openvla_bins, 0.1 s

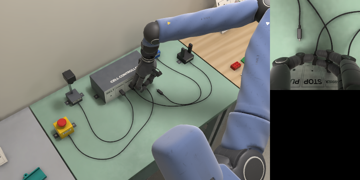R 44 -17 1429, -8 67 74, -73 47 -50, 6, tips 0 -15 158, 15 12 159, -15 14 159. Base. Camera 1147, -1 -62 -79

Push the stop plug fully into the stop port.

127 127 129 128 130 130 0 128 128 128 128 128 128 128 128 128 128 128 128
